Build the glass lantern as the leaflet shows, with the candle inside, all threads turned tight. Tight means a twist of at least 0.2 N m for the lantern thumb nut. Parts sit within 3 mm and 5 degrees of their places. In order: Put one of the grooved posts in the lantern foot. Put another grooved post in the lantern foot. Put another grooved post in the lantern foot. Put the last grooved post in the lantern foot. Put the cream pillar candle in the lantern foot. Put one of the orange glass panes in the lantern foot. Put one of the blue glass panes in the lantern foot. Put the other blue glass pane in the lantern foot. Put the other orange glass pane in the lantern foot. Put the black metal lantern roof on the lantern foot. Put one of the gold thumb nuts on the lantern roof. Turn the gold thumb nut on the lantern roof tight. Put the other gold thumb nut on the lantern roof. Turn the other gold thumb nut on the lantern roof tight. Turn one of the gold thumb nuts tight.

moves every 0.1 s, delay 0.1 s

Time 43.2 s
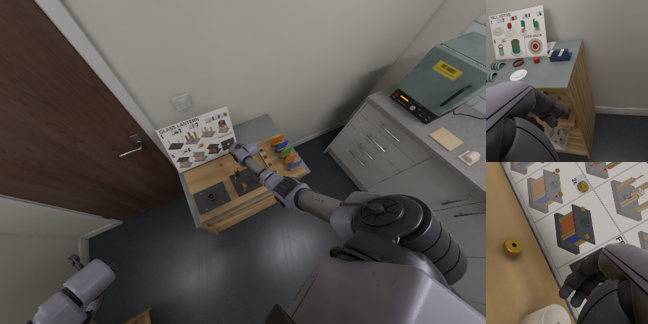C562 R490723381510599514417500556044t515517624i523576625m505576625r489540566l473537560e539640297 L380664225475594523553493585096t515512623i526395624m505394625r484394622l460398603e448645170

R500508499t500504500i500496500m500495500
Ri500496500
R500500500t500499500i500496500m500496500
Ri500496500m500496500
Ri500496500m500495500
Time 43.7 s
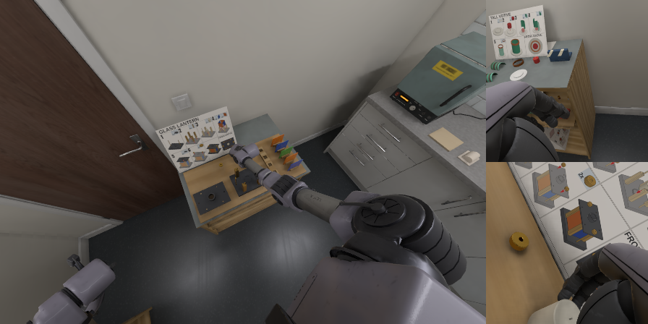C562 R490725380510599514417500556037t515518624i523570625m505570625r489540566l473537560e538639298 L380664225475594523553493585096t515512623i526395624m505394625r484394622l460398603e448645170

Ri500496500m500495500
R500499500i500496500m500501500
R500496500t500502500i500501500m500499500
R501490499t501508499i500499499m500497499l500500499
R503485496500501500500t501514498i500496499m500494498r500500497l500500497
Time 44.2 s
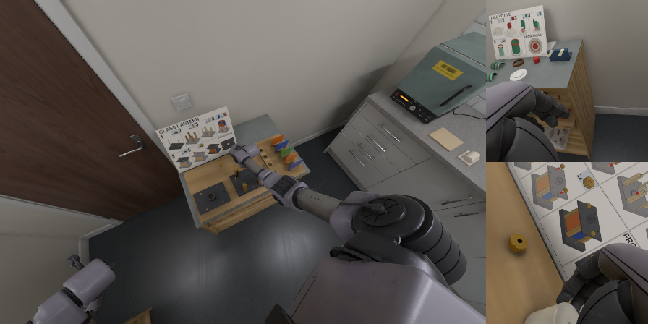C562 R490723380509599514417500556036t515517624i522568625m505568625r489540566l473537559e540640297 L380664225475594523553493585096t515512623i526395624m505394625r484394622l460398603e448645170

R507483485500506500500
R512482472500512500500i500494499m500493498r500500497
R517482461500516500500t501513498i499493499m500492498r500500497l500500498
R520481457500518500500t501515497i499492498m500492497l500500498
R520480456500519500500t501516497m500492497r500500497l500500498
